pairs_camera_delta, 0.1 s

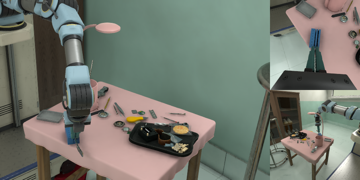R -201 150 1412, -18 53 83, 96 -10 27, 3. Camera 825, 4 -89 -45

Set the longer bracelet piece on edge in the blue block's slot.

position x=-3 y=+0 z=-2 rotation rx=-0.7 ry=+1.2 rz=+0.3 grip=-2
